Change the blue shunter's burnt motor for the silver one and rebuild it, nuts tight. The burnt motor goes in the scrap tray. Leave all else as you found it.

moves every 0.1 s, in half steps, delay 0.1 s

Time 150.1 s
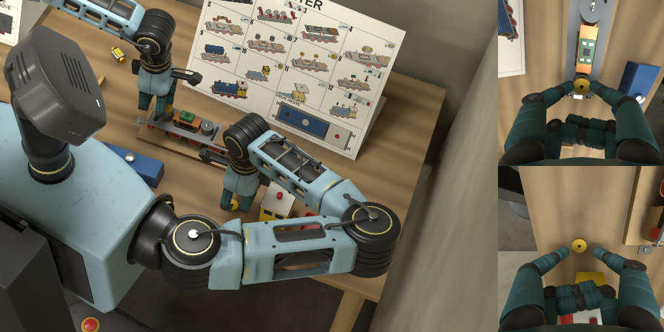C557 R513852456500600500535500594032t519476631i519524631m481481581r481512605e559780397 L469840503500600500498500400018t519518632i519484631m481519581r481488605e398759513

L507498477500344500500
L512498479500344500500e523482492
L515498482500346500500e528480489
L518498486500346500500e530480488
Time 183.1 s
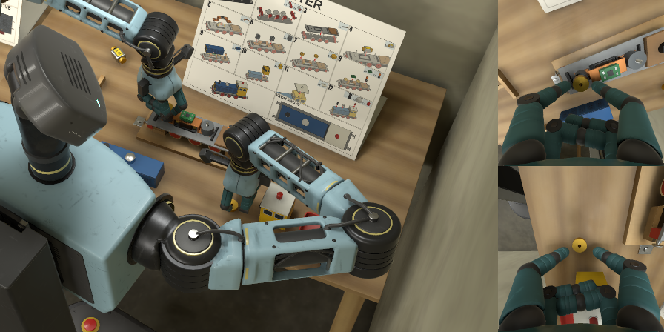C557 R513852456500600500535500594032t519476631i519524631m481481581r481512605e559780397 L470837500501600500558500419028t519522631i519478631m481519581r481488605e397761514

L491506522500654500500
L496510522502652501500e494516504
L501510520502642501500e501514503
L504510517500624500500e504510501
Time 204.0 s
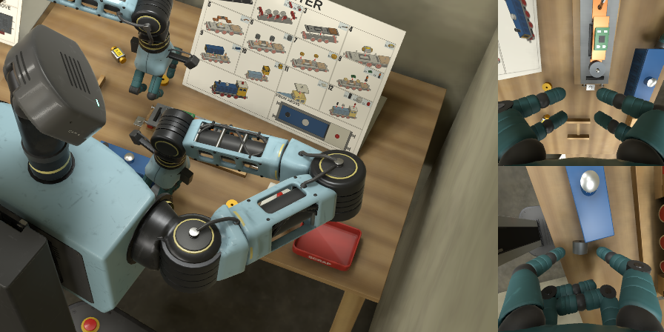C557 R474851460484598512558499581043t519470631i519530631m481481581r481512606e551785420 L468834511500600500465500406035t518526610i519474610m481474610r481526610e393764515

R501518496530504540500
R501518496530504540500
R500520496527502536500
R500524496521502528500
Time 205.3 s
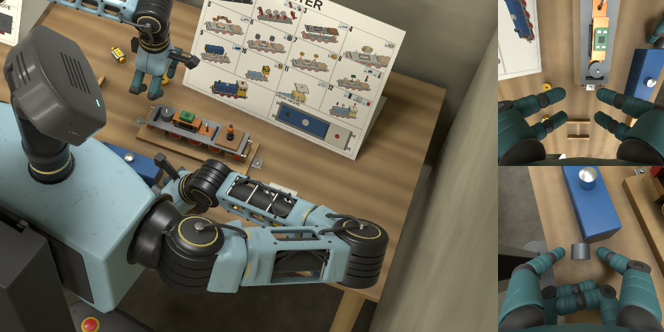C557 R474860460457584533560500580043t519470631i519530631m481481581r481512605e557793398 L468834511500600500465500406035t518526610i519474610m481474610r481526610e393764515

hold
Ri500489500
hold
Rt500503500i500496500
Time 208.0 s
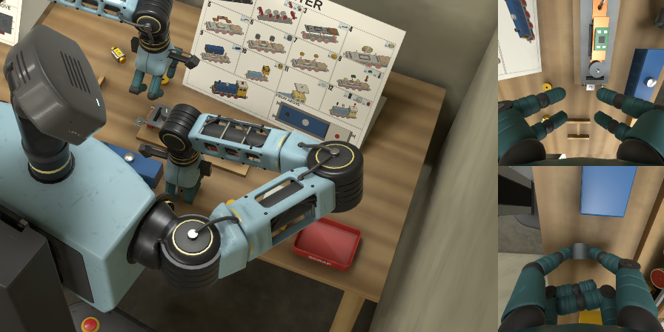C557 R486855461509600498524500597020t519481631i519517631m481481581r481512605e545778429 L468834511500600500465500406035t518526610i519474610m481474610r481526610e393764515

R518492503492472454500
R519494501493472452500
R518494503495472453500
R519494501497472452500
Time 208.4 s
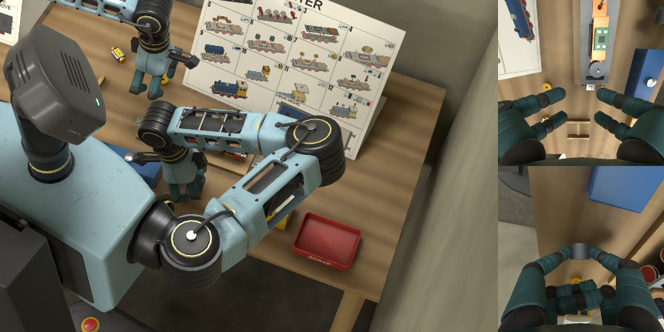C557 R490854462535594497509500600020t519481631i519517631m481481581r481512605e537776438 L468834511500600500465500406035t518526610i519474610m481474610r481526610e393764515

R517494500499472452500
R518494498501472453500
R515496500504474457500
R511500498504482467500
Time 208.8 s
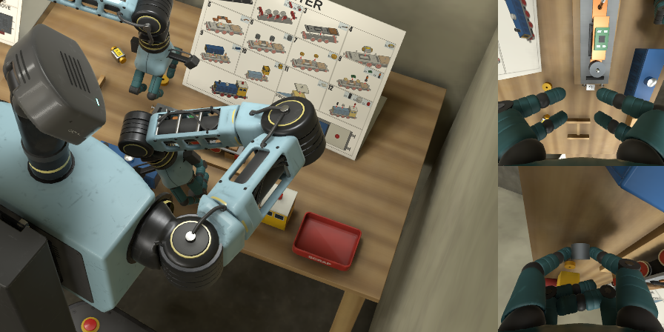C557 R494853462558581504493500600020t519481631i519517631m481481581r481512605e527774445 L468834511500600500465500406035t518526610i519474610m481474610r481526610e393764515

R505506498
R503508497501496492500
R501510498
hold
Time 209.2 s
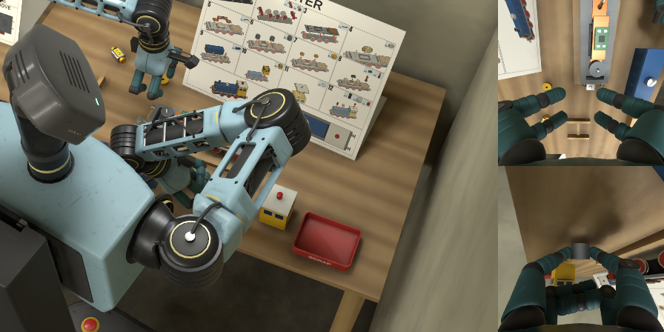C557 R495854463566574509487500599020t519481631i519517631m481481581r481512605e524775447 L468834512500600500465500406035t518526610i519474610m481474610r481526610e393764515

R499504497
hold
hold
hold
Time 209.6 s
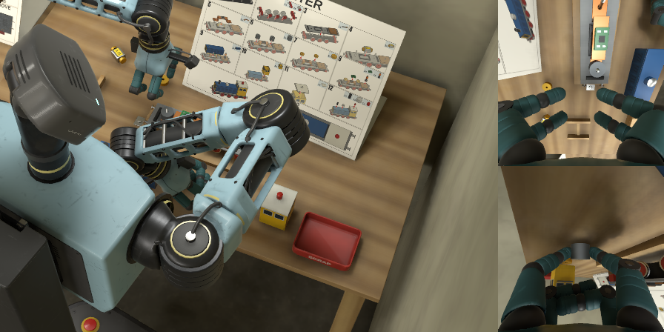C557 R495855463566574509487500599020t519481631i519517631m481481581r481512605e524775447 L468834512500600500465500406035t518526610i519474610m481474610r481526610e393764515

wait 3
Rt500483499i500512500
Rt500480498
Rt500480498i500511499
Rt500494499i500510499
Rt500504501i500504500
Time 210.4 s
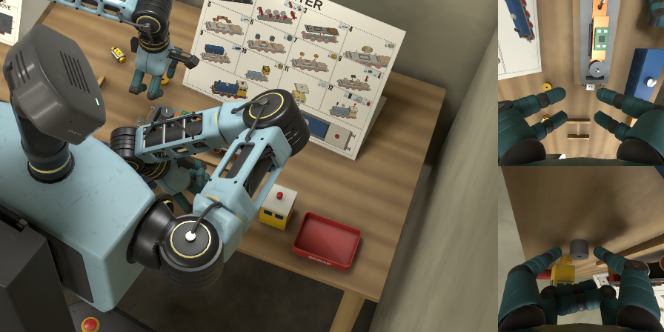C557 R495855463566574509487500599050t519462630i519528631m481481581r481512605e524775447 L468834511500600500465500406035t518526610i519474610m481474610r481526610e393764515

Rt500508501
Rt500507501i500499501
hold
hold
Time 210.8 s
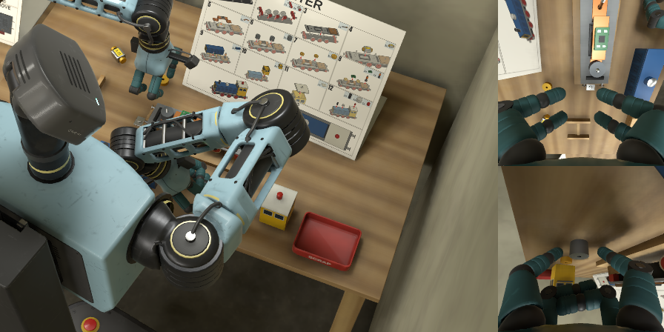C557 R495855463566574509487500599045t519469631i519531631m481481581r481512605e524775447 L468834511500600500465500406035t518526610i519474610m481474610r481526610e393764515

R501486498e498488499
R501474498e501478498
R501460498e499458497
R501456498500502504500e505446493
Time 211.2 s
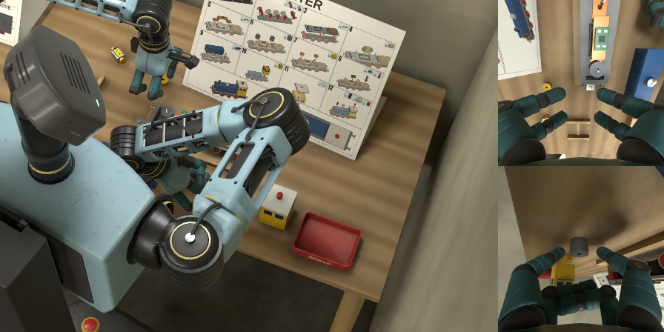C557 R495852463566574509486500599043t519470631i519530631m481481581r481512605e524772447 L468834512500600500465500406035t518526610i519474610m481474610r481526610e393764515

R503464497505508515500e520452482
R504474495507514526500
R509484495510520536500r500509486
R509488495511524543500
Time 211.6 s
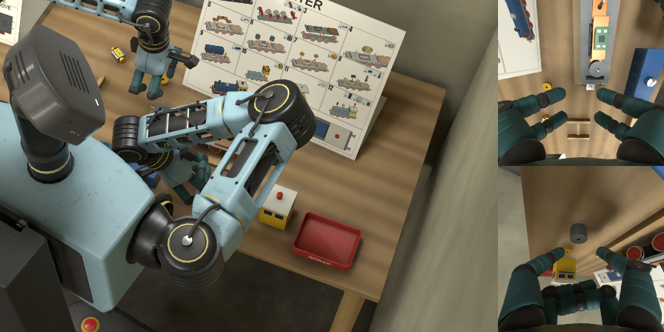C557 R496847462560580508491497600043t519470631i519530631m481481581r481512605e530766443 L468834512500600500465500406035t518526610i519474610m481474610r481526610e393764515

R509490495510526547500
R509490495509528549500e585516420
R509490493507530548500
R509492493504530549500
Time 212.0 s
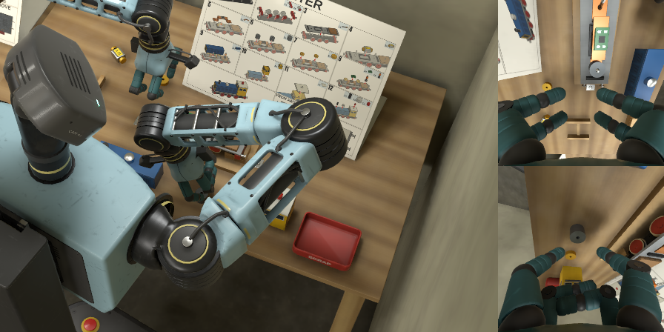C557 R496846462538592505508491599043t519470631i519530631m481481581r481512605e543767431 L468834511500600500465500406035t518526610i519474610m481474610r481526610e393764515

R509492495503530546500
R506492496500528543500
R504494495499524536500
R503494497499520530500
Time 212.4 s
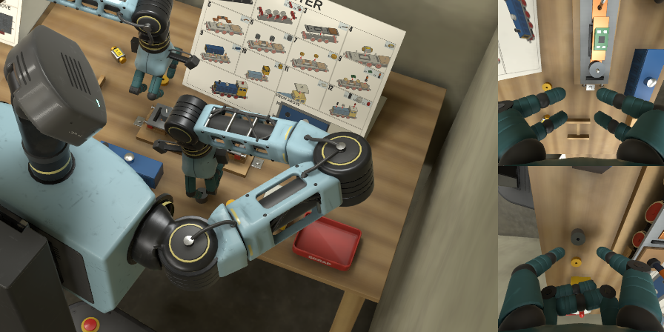C557 R497845461514599502526495596043t519470631i519530631m481481581r481512605e552770418 L468834511500600500465500406035t518526610i519474610m481474610r481526610e393764515

R501494496499516523500
R501494496498512516500
hold
hold
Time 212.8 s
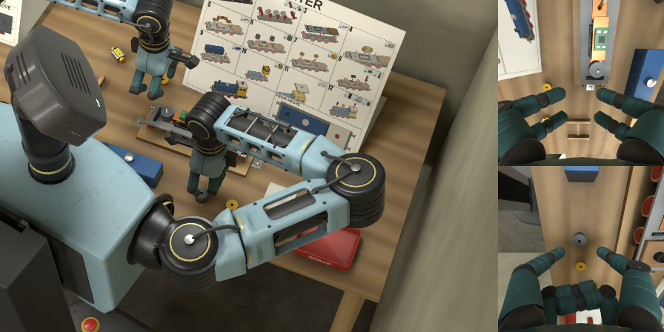C557 R497844460501600500535500594043t519470631i519530631m481481581r481512605e555772413 L468834511500600500465500406035t518526610i519474610m481474610r481526610e393764515

hold
hold
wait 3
L500502489
L500506478
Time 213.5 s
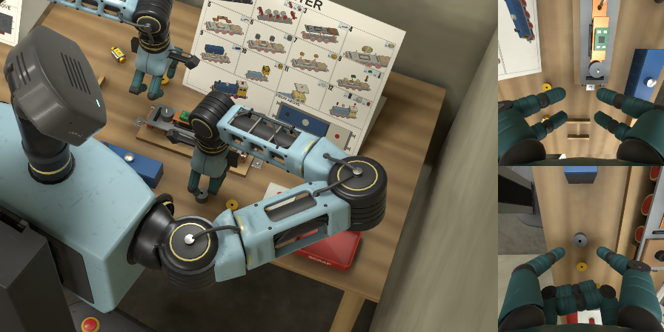C557 R497844460500600500535500594043t519470631i519530631m481481581r481512605e555772413 L468834511500600500465500406035t518526610i519474610m481474610r481526610e393764515

L502512468
L501514464
L501512466
L501510470
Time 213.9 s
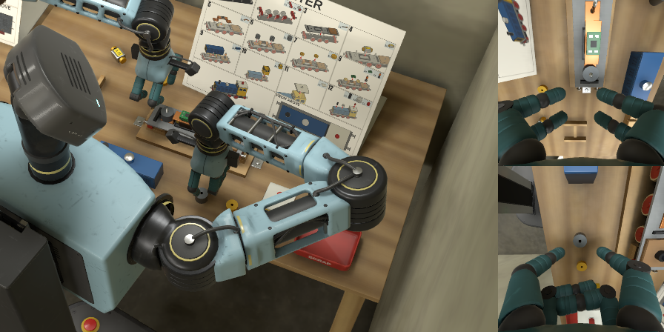C557 R497844460500600500535500594043t519470631i519530631m481481581r481512605e555772413 L469836507500600500465500406035t518526610i519474610m481474610r481526610e394764515

L499506480
hold
hold
hold
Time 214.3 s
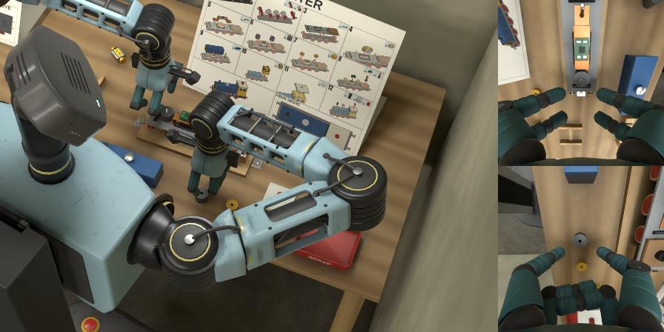C557 R498844460500600500535500594043t519470631i519530631m481481581r481512605e555772413 L469837504500600500465500406035t518526610i519474610m481474610r481526610e395765515

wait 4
L501514498
L501528496500498500500
L501546496
L501554498
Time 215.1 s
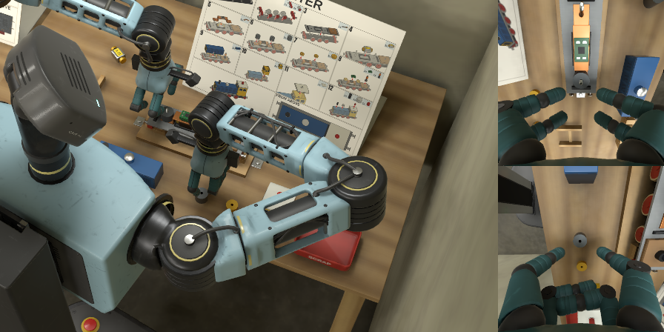C557 R497844460500600500535500594043t519470631i519530631m481481581r481512605e555772413 L469840504500600500465500406035t518526610i519474610m481474610r481526610e396766515

L499552497
L499542497
L497526497
hold
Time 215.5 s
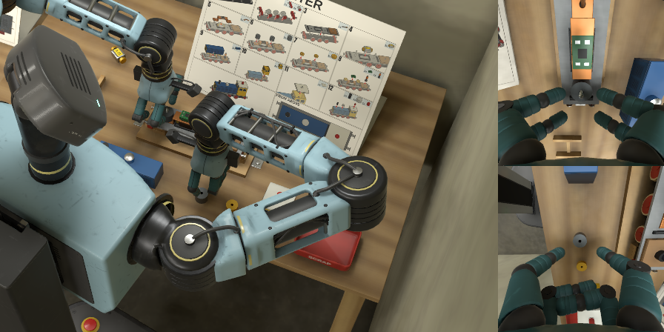C557 R498844460500600500535500594043t519470631i519530631m481481581r481512605e555772413 L469847504500600500466500406035t518526610i519474610m481474610r481526610e397770515

L498504499
hold
hold
hold
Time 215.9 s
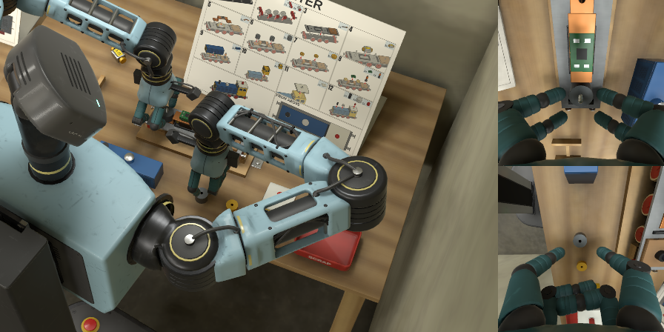C557 R497844460500600500535500594043t519470631i519530631m481481581r481512605e555772413 L469849504500600500466500406035t518526610i519474610m481474610r481526610e397770515

hold
Lt500495499i500505499m500504499r500496499
Lt500497499i500503499m500503499r500498499
Lt500493496i500511494m500512494r500489494
Lt500495500i500505500m500506499r500494499
Li500504500m500505500r500495500
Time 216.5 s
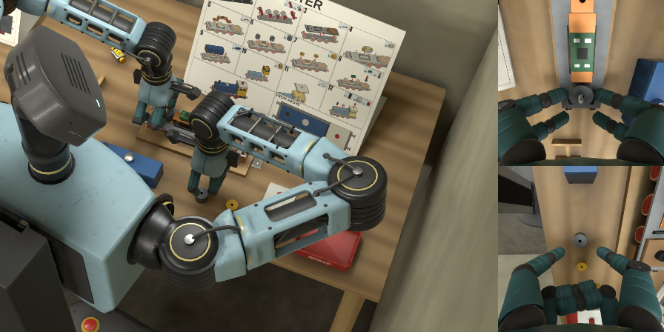C557 R498844460500600500535500594043t519470631i519530631m481481581r481512605e555772413 L469849504500600500466500406024t518521608i519480608m481481608r481520608e397770515

Lt500499500i500502500m500501500r500499500
Lt500493494i500512491m500510493r500490493
Lt500487489i500520483m500518485r500482485
Lt500486488i500522481m500518484r500482484
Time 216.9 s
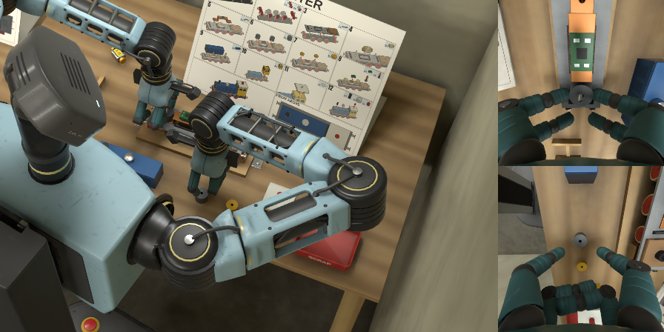C557 R497844460500600500535500594043t519470631i519530631m481481581r481512605e555772413 L469849504500600500466500406021t518519608i519482608m481487605r481513605e397770515

Lt500486490i500522482m500512491r500488491
Lt500486492i500520486m500506498r500494498
Lt500488493i500517489m500504500r500496500
Lt500490495i500515491m500503501r500497501
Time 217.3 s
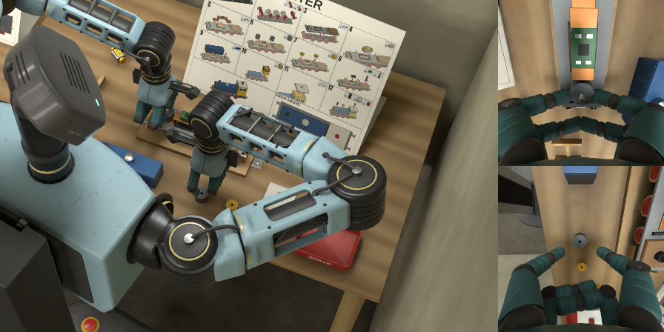C557 R497844461500600500535500594043t519470631i519530631m481481581r481512605e555772413 L469849504500600500466500406017t518518607i519484607m481495600r481505601e397770515

Lt500491496i500513492m500501500r500499500
Lt500493496i500511493m500499500r500501500
Lt500494497i500509495m500498501r500502501
L501496496t500495498i500508496m500497502r500503502
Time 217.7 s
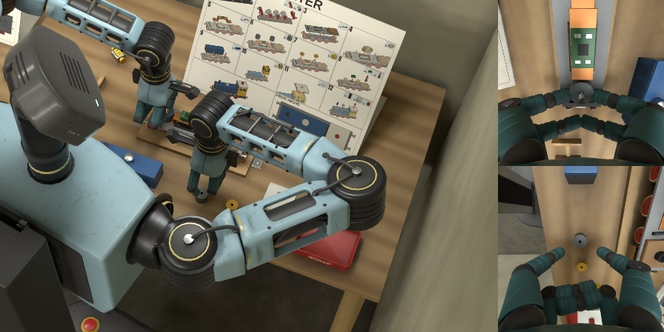C557 R497844461500600500535500594043t519470631i519530631m481481581r481512605e555772413 L469849504500600500466500406018t518518608i519483608m481493604r481507604e397770515

L503486497t500496498i500507497m500497502r500503502
L503472497t500496498m500497502r500503502
L503456497i500507496
L501446498
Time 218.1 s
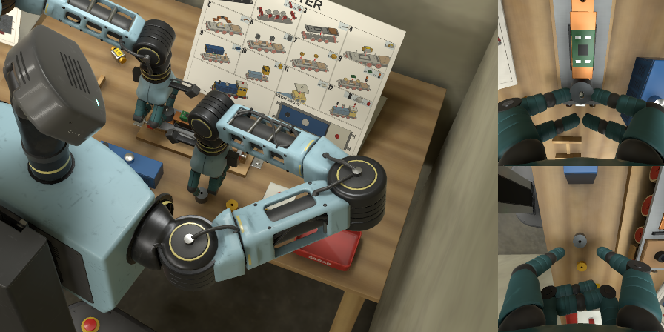C557 R497844461500600500535500594043t519470631i519530631m481481581r481512605e555772413 L469847504500600500466500406020t518518609i519483609m481490606r481510606e397770515

R499500497502500501500 L492448510
L481458527t500495497i500508495m500500499r500500499e475476499
L461484556t500495498m500502499r500498499
L444516577t500498501i500501501m500499501r500500501
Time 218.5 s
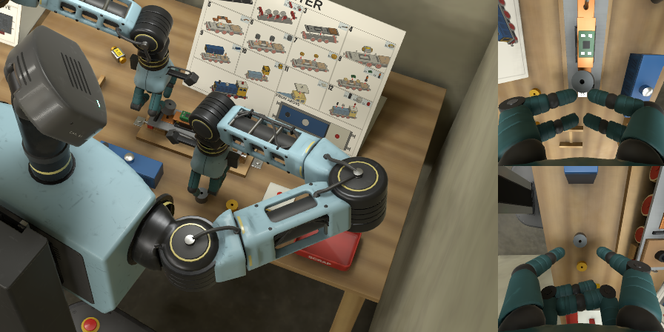C557 R498844460500600500535500594043t519470631i519530631m481481581r481512605e555772413 L467839508500600500466500406008t518514606i519489605m481490606r481510606e392766515

L435548589t500502503i500495504m500494503r500505503
L437570583
L457558556
L476534529
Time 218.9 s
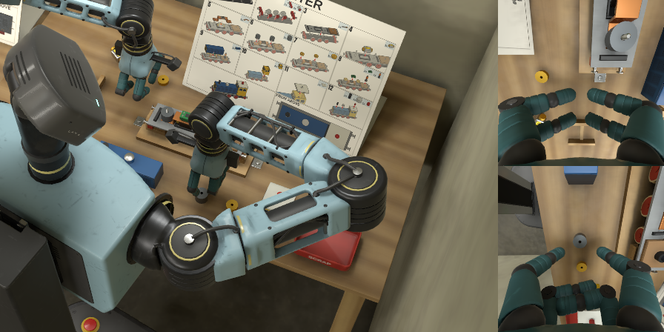C557 R497844461500600500535500594043t519470631i519530631m481481581r481512605e555772413 L457848521500600499466499406014t518515609i519485608m481485608r481514608e384770515

R501498498 Lm500499501r500501501
hold
hold
hold
hold
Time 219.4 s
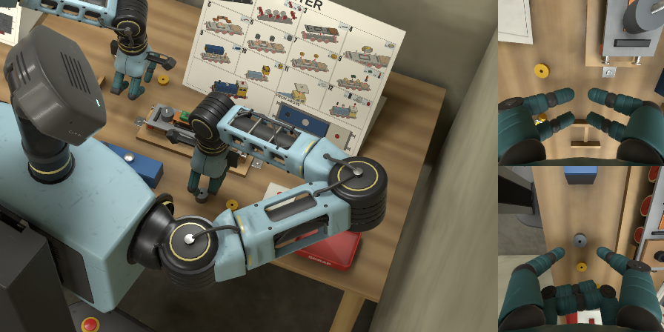C557 R497844461500600500535500594043t519470631i519530631m481481581r481512605e555772413 L456850522500600500466500406015t518515609i519485609m481484609r481515609e383771515

hold
L504492489t500510501i500490501m500490501r500510501
L512486479
L523476464i500491501r500509501
L532466450
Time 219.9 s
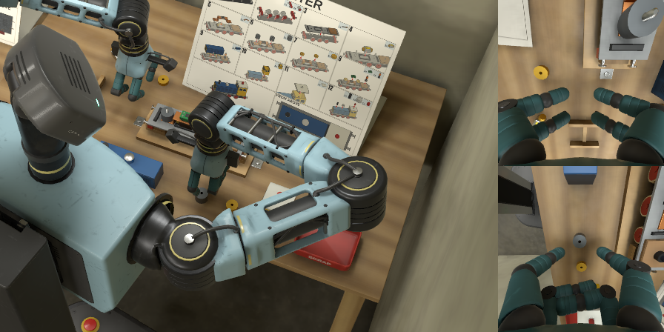C557 R497844461500600500535500594043t519470631i519530631m481481581r481512605e555772413 L458848520500600500466500406032t518525610i519476610m481476610r481524610e385770515

L542456437
L547452428t500501500
L543456433
L537462444
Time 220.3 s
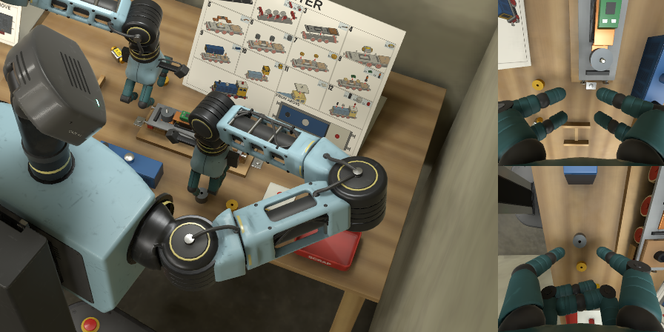C557 R497844461500600500535500594043t519470631i519530631m481481581r481512605e555772413 L465841510500600500466500406035t518526610i519474610m481474610r481526610e391767515

L528472457
L519480469
L510488480
hold
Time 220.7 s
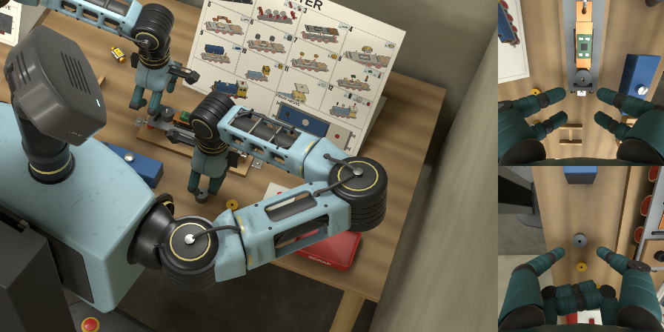C557 R497844461500600500535500594043t519470631i519530631m481481581r481512605e555772413 L469837504500600500466500406035t518526610i519474610m481474610r481526610e395765515

hold
hold
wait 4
L500512500
L500528500500498500500
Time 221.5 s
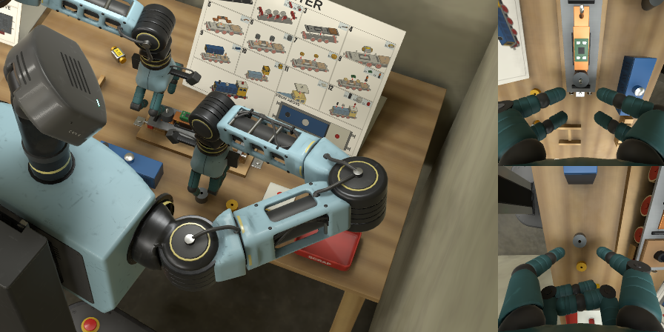C557 R497844461500600500535500594043t519470631i519530631m481481581r481512605e555772413 L469837504500600500466500406035t518526610i519474610m481474610r481526610e395766515

L500546500
L499556497e510522502
L499554497e513518501
L499544497
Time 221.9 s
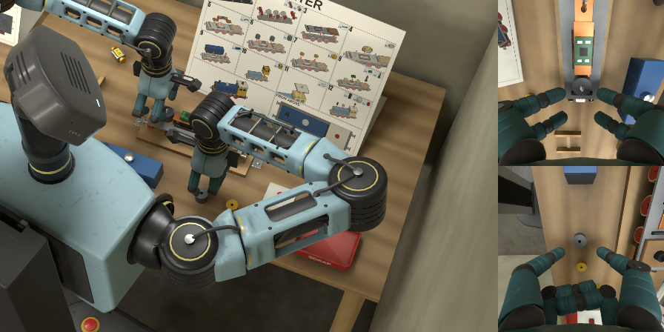C557 R497844461500600500535500594043t519470631i519530631m481481581r481512605e555772413 L469845504500600500467500406035t518526610i519474610m481474610r481526610e397769515

L499526497
L498512499
hold
hold
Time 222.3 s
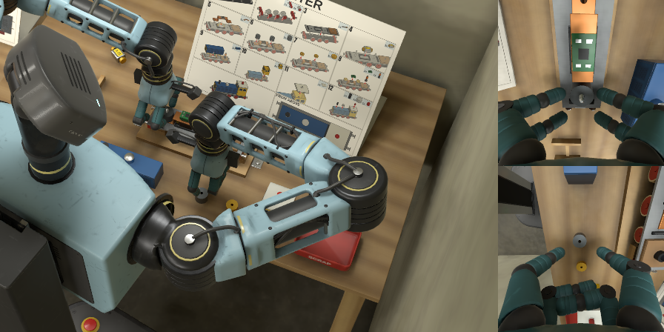C557 R497844461500600500535500594043t519470631i519530631m481481581r481512605e555772413 L469849504500600500467500406035t518526610i519474610m481474610r481526610e398770515

hold
Lt500495499i500505499m500505499r500496499
Lt500497499i500503499m500503499r500498499
Lt500493496i500511494m500511494r500489494
Lt500495500i500505500m500505500r500494500
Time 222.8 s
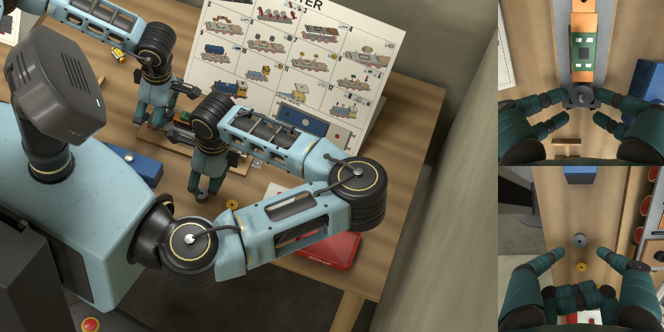C557 R497844461500600500535500594043t519470631i519530631m481481581r481512605e555772413 L469849504500600500467500406027t518522609i519479608m481479608r481522609e397770515

Lt500495500i500504500m500504500r500495500
Lt500500501i500500501m500500501r500500501
Lt500494495i500511493m500510494r500490494
Lt500488490i500520484m500518486r500483486
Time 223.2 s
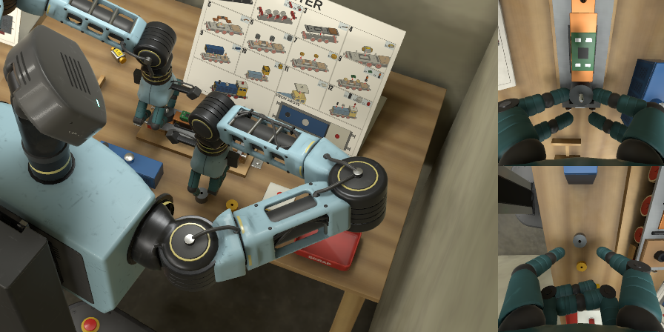C557 R497844461500600500535500594043t519470631i519530631m481481581r481512605e555772413 L469849504500600500467500406022t518519609i519481608m481484607r481516608e397770515

Lt500486488i500522481m500519483r500481483
Lt500487490i500519484m500511491r500489491
Lt500487492i500519486m500505498r500494498
Lt500488493i500517488m500503500r500497500
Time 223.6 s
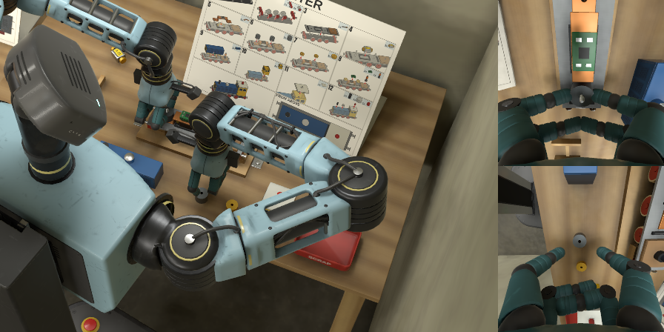C557 R497844461500600500535500594043t519470631i519530631m481481581r481512605e555772413 L469849504500600500467500406018t519518607i519483607m481495600r481505601e397770515

Lt500490495i500515490m500502501r500498501
Lt500491496i500514491m500501501r500499500
Lt500492496i500513492m500500501r500499500
Lt500493497i500512494m500499501r500501501
